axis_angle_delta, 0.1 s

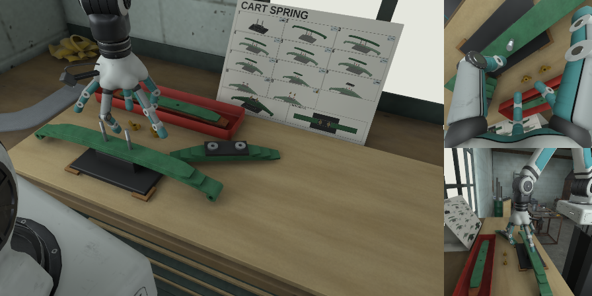R 461 240 117, 0 0 -100, 99 15 0, 70, tips 0 -45 146, 108 -36 133, 25 34 146, -25 34 147, -108 -35 134. Base. Camera 62 -237 546, 65 38 -66, 52 -85 2

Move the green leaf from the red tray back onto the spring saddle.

position: 6.1 1.4 -0.1; rotation: -0.29 -0.96 -0.02 0.1; gripper: 7.2; thumb: 0.0 0.1 0.0; index: 0.4 -0.1 -0.3; middle: 0.1 0.1 0.0; ring: -0.1 0.1 0.0; little: -0.4 -0.1 -0.3
base: 0.0 0.0 0.0
